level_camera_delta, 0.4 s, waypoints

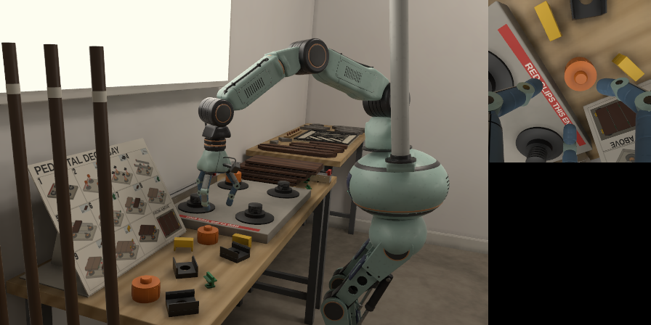R -68 387 1209, 1 100 0, -98 0 -20, 72, tips 0 -44 147, 38 22 146, -38 22 146. Base. Camera 499, 1 22 98, 100 -5 0

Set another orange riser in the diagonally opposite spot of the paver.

R497528471500475501501t500500500i501500500m500500500 B500500500
